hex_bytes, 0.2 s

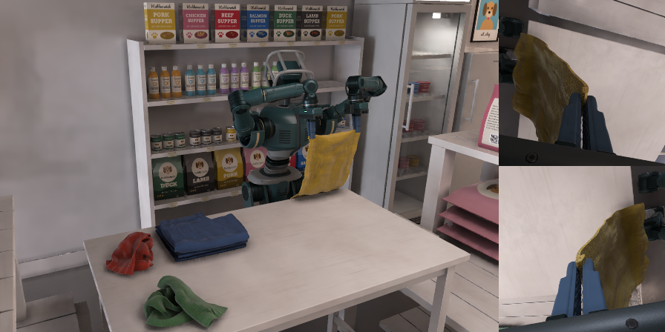R 270 493 1836, 8 99 -15, -44 17 88, 4. L 487 490 1940, 8 98 -15, 45 -17 -87, 4. Base. Camera 1723, 0 33 95, 100 -1 0

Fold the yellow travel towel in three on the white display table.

7FB71C954800800800FFF8058E4959800800800FFF800800800
